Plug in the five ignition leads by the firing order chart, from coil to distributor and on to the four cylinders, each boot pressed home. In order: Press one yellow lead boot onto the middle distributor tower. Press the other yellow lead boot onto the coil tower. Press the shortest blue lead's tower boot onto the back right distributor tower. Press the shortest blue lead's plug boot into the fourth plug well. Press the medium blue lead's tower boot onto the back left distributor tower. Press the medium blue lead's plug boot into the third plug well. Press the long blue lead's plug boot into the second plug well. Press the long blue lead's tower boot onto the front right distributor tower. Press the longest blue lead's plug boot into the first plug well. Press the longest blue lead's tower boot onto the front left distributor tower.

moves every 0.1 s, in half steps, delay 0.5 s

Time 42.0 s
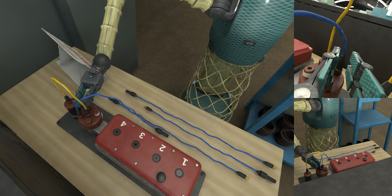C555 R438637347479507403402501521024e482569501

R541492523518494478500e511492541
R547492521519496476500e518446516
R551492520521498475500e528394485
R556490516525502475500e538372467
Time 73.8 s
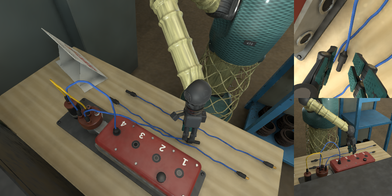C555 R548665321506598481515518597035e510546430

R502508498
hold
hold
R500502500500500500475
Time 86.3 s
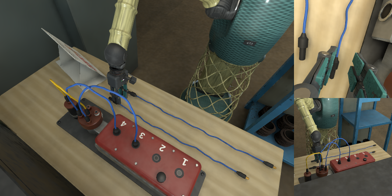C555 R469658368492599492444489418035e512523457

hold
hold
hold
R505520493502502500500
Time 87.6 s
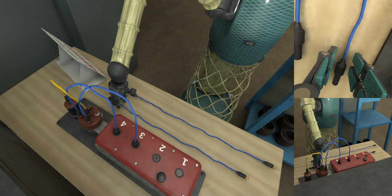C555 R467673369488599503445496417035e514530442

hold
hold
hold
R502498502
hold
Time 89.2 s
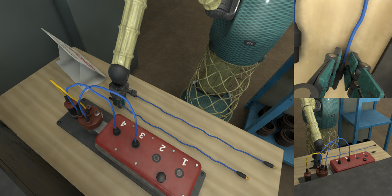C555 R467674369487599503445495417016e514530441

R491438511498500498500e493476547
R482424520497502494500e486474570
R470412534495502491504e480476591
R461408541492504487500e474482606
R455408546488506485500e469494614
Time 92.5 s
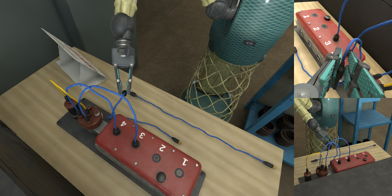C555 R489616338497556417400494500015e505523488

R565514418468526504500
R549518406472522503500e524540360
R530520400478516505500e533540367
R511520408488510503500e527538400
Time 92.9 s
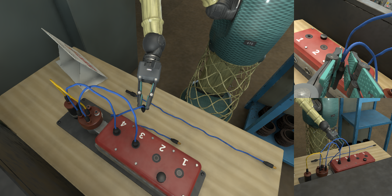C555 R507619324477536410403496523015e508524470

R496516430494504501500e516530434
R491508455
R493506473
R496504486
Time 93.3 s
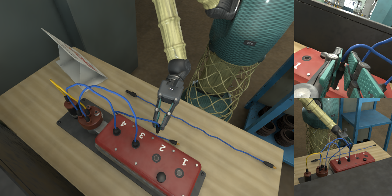C555 R516622306462519409408500538015e513532442

R500502496
hold
hold
hold
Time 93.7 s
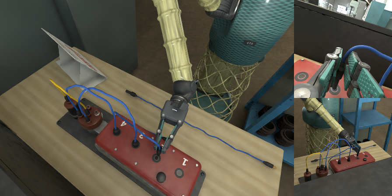C555 R515624293459515410409501541015e515536432

hold
hold
hold
hold
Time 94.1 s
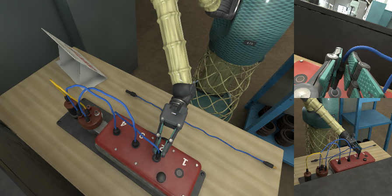C555 R515625292459515410409501541015e515537431

hold
hold
R500504500
R496506502500500502500
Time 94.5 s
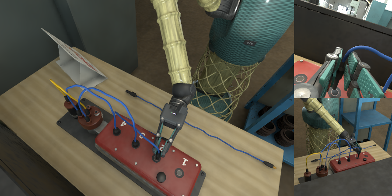C555 R515625292459515410409501541015e515537431

R495508505
R496508504
R500508502
R502510500500500502490
R502510500500500502491
R502510500500500500500
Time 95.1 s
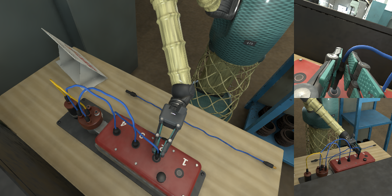C555 R514626292459515410409500541016e514538431

R500510500
R500510500
R500514500
R500516500
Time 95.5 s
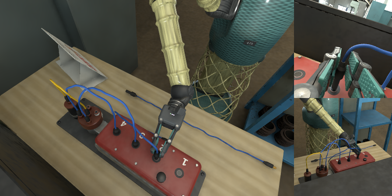C555 R514629292459515410409499541020e514539430

R500510500
R500508500
R500512500
R500514498
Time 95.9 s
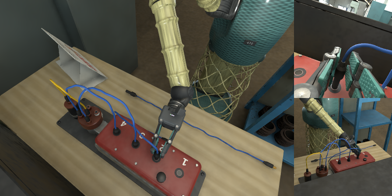C555 R514631292459515410409500541021e513541430

R500516498e505504491
R500514498e505504491
R500516498e501506492
R498520498
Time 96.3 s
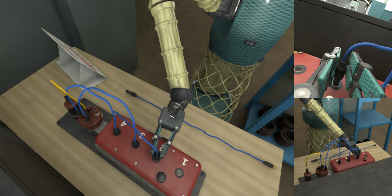C555 R514633293459514410409500541021e513542429

R498522498
R498524498
R498526498
R498522498
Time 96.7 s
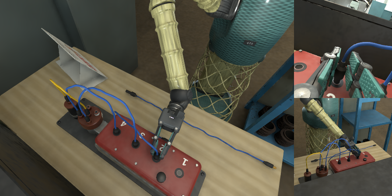C555 R514634293459514410409500541021e513543428

R498520498
R500520498
R500524498
R500522498
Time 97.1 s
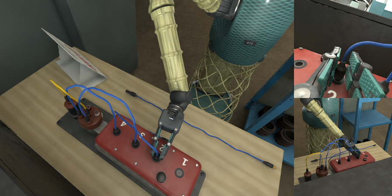C555 R514636293459514410409500541021e512545427

hold
hold
R498512496
R498502496
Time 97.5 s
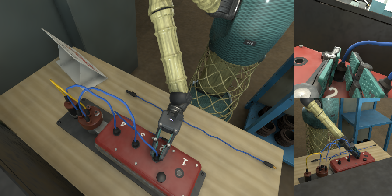C555 R514638293459513410409500542021e512546426

R498498496
R498496498
hold
R500496498
hold
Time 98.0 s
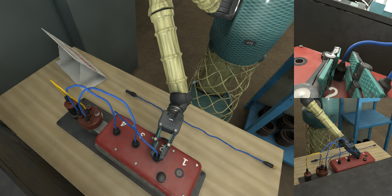C555 R514638293459514410409500541021e512546427

hold
R500498498500500500510
hold
hold
hold
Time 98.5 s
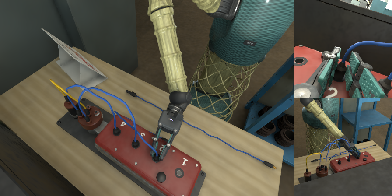C555 R514638293459515410409500541021e512545427

hold
hold
hold
R508496515e505490505
R516492530502502498500
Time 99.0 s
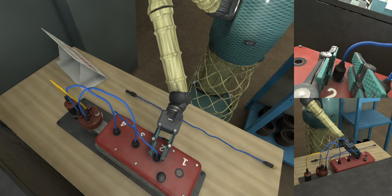C555 R514638292459515410409500541032e512545427

R519490542507510487500
R517492544513518474500
R514496537520526465500
R512498531521530459497
R514498531521532459500e541442505
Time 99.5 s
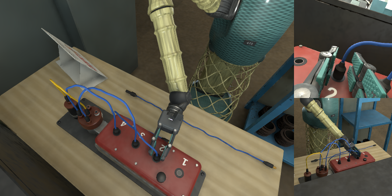C555 R515637295459515410409500541032e512543429

R512498535521534459500
R512500535521534459500
R512502535521536459500
R512504535520536461500
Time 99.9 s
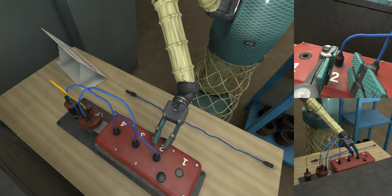C555 R518636304451537421420515558030e516534433

R514508535520538461500
R512514533517540460500
R511522529517540460500
R507532523515542460500
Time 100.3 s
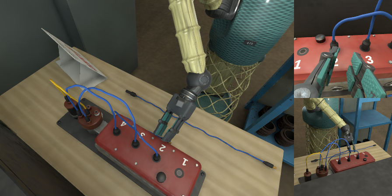C555 R520636312448562442443526578029e523524435

R508536513513542460500
R507538505511542460500
R504540500511542458500
R504542496509542459500
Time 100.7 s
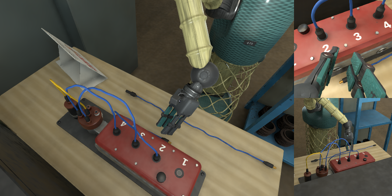C555 R523638318454580462472528592029e523523436

R503540492505542461500
R503534492504536465500
R503528494503528471500
R502524498500518482500
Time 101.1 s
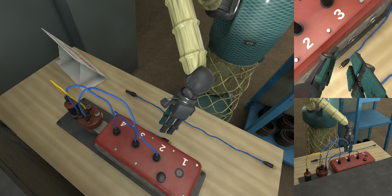C555 R524646321472594482509522597029e517533433

R504522498499510490500
R502512498500504496500
hold
R502500500
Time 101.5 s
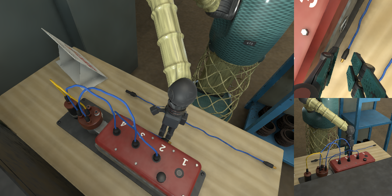C555 R525654319495599491541510591029e510544431

hold
hold
R500498500
hold
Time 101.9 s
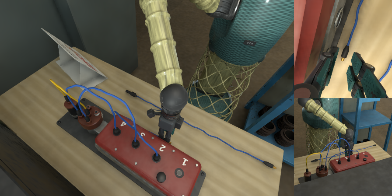C555 R525658319501600492548507587029e509547431

hold
R495514507500502500500
R489532513502502498500
R487548514502504498500
R489556509502504498500
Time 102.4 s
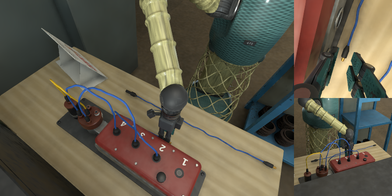C555 R525658319501600491548507587029e509547431

R496552504
R500542500
R502528500
R502518500
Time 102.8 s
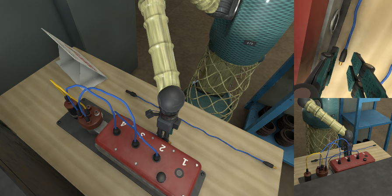C555 R523666321502600492550506586029e507550431

R502508498
hold
hold
hold
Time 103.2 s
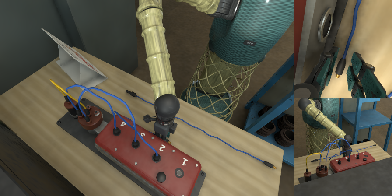C555 R523674321502600493550505586029e506555428

R502500500500500500479
hold
hold
hold
hold
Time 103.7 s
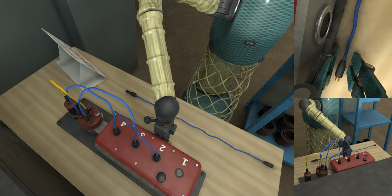C555 R523675321502600493550505586029e506555427

hold
R500482502
R503462506
R508440515502498504500
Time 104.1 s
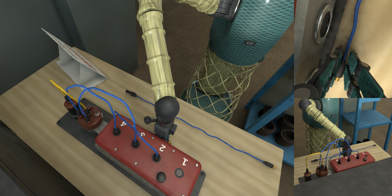C555 R523675321502600493550505586015e506555427

R513424527505496509500
R519414544510490517500
R523412562515484524500
R527420577518480530500
R526430588518480532500
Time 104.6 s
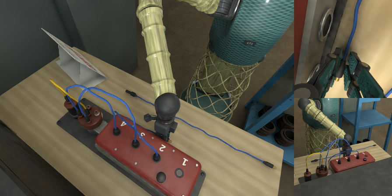C555 R523668323501600493550505587015e507551430

R523438592516478530500
R519442596513476529500e534430550
R512444599511476529500e531436559
R500446601512476531500
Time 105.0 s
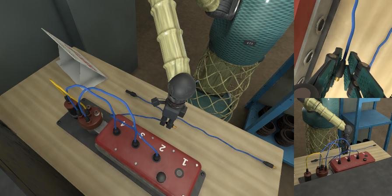C555 R528650335485599500539505592015e513534438

R487446598510474531500
R471444594507474529500
R452444586505474530500
R434448574502472530500
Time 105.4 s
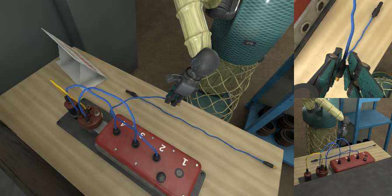C555 R531637356464593504522504598015e521518449

R418456558500472530500
R404462541500472530500
R395474518496472531500e476514573
R393486497494472531500
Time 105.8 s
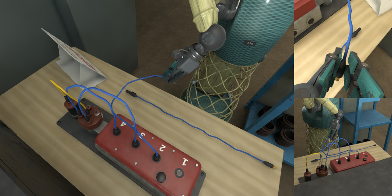C555 R525626376444583499501502600015e525507469

R394500476492472531500
R401510461490472531500
R408516450486474532500
R413522442484474532500
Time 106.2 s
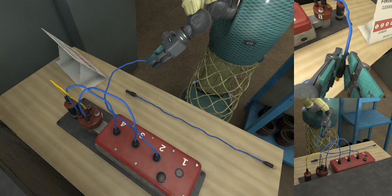C555 R505618385430569484480502598015e521507489

R416526437484472532500
R422526437482472532500
R426524436480474535500
R426524434480476533500e442588473
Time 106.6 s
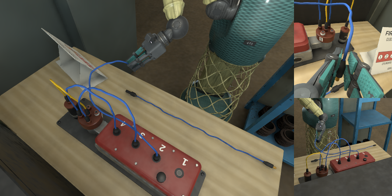C555 R481620376421548462458502591015e513515491

R423526428481480528500e453582461
R423526428483484524500e462574454
R432522439490490515500
R446516452
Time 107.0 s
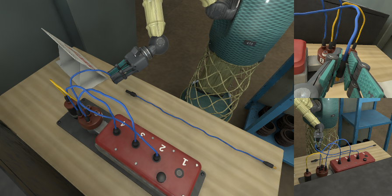C555 R466625364421526445443501582015e500531486

R466508468
R480506480
R491502489
R496500496
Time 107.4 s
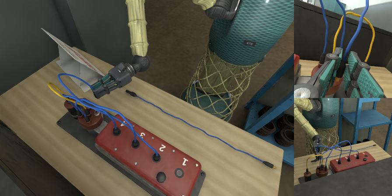C555 R448631348425506435434500575015e492546477

hold
hold
hold
hold
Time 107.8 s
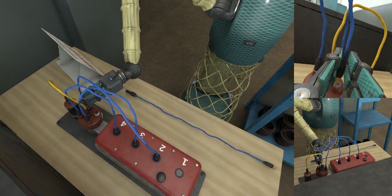C555 R444632344425506434434500575015e491549472

hold
hold
hold
hold
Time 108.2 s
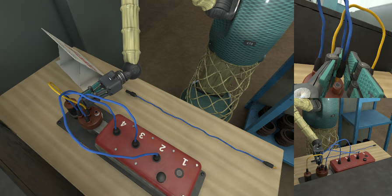C555 R443632344425506434434500575015e491549472

hold
hold
R500500502
R498504504498498502500
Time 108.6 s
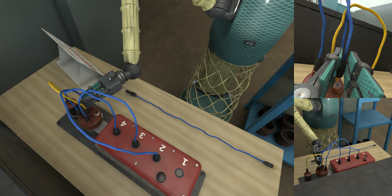C555 R443632344425506434434500575015e491549472

R497506506
R496508504
R500508500
R504508500
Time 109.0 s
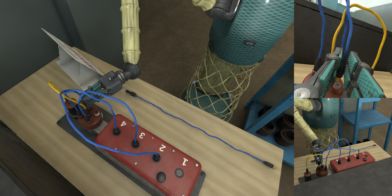C555 R443632345425506434434500575015e491549473

R502508500
R500510500e501502492
R502510500
R502512500
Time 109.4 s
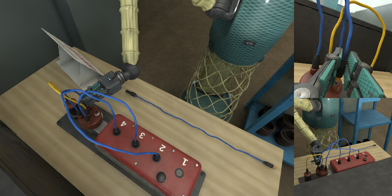C555 R443634345425505433433500575015e490551473

R500512500
R500514500
R500514500
R500518498
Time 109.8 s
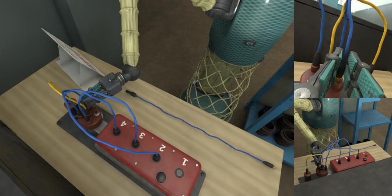C555 R443636345425504434434500575015e490552472

R500522498
R500524498
R500522498
hold
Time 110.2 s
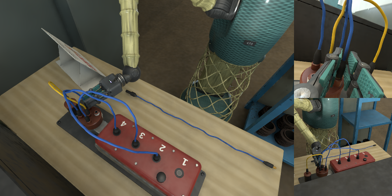C555 R443637345425504434434500575015e490553471

hold
R500512498
R500502498
R500498498
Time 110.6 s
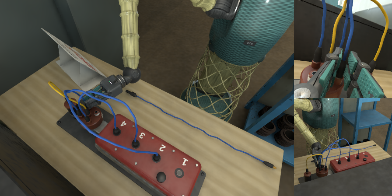C555 R443639345425503434434500575015e489554470

hold
hold
R502496498500500500511
hold
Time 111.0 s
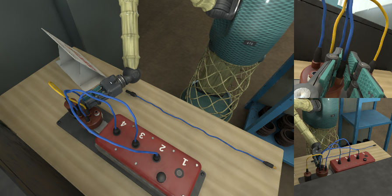C555 R443639345425504434434500575015e489554471

hold
hold
hold
hold
